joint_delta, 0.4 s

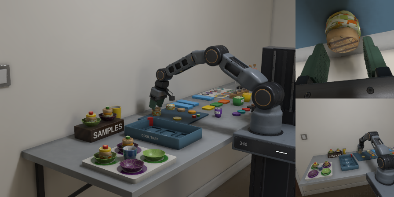R joints 92 53 65 1 44 -3, 40 -641 65, 1 -30 -96, 100 0 1, 53. Torso joints 511. Base. Camera 1761 632 609, -77 -59 -23, -61 79 1

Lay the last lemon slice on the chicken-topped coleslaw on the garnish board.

R502375715504411494500 B500500500
